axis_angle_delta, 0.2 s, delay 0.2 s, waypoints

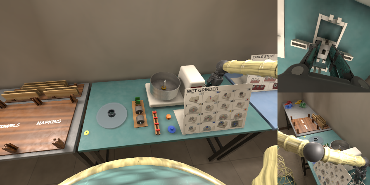R 772 -663 889, 0 0 -100, 100 0 0, 28. Base. Camera 131 -11 1613, 68 -8 -72, -12 -99 0

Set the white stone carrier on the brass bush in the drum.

position: 0.0 0.0 10.0; rotation: -0.29 -0.90 0.32 0.1; gripper: 2.0
base: 0.0 0.0 0.0
